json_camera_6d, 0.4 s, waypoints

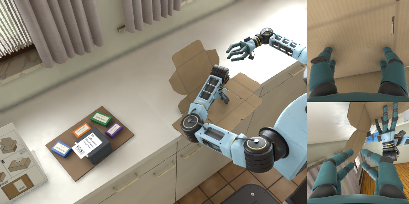R 411 -247 1472, -87 48 -8, 34 49 -80, 18, tips 18 -17 132, 19 17 131, -19 17 131, -19 -17 131. L 310 13 1426, 5 65 76, -89 37 -26, 112, tips 19 66 131, 19 -66 131, -19 -66 131, -19 66 131. Base. Camera 1119, -5 -65 -76
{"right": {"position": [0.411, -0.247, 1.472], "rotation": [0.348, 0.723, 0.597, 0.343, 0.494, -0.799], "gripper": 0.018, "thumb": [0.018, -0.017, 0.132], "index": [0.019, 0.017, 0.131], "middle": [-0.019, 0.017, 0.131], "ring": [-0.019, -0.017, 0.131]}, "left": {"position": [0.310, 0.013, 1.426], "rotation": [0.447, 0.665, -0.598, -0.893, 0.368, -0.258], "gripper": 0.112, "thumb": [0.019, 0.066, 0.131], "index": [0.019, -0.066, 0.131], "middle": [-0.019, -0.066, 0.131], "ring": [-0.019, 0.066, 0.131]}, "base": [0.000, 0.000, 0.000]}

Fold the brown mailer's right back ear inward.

{"right": {"position": [0.410, -0.247, 1.475], "rotation": [0.349, 0.724, 0.595, 0.343, 0.492, -0.800], "gripper": 0.018, "thumb": [0.018, -0.017, 0.132], "index": [0.019, 0.017, 0.132], "middle": [-0.019, 0.017, 0.131], "ring": [-0.019, -0.017, 0.131]}, "left": {"position": [0.302, 0.011, 1.439], "rotation": [0.375, 0.693, -0.616, -0.926, 0.312, -0.213], "gripper": 0.101, "thumb": [0.018, 0.062, 0.133], "index": [0.019, -0.060, 0.133], "middle": [-0.019, -0.064, 0.133], "ring": [-0.019, 0.061, 0.133]}, "base": [0.000, 0.000, 0.000]}
